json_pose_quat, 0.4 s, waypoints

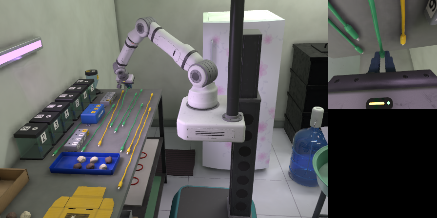R 573 -468 849, -4 -64 -77, 100 -7 1, 11. Base. Camera 7 1367 1518, 16 -90 -41, -99 -16 -5
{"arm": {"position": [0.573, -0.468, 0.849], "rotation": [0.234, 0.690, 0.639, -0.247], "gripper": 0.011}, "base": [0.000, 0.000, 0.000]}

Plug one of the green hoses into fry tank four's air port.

{"arm": {"position": [0.605, -0.394, 0.887], "rotation": [0.095, 0.816, 0.554, -0.133], "gripper": 0.000}}
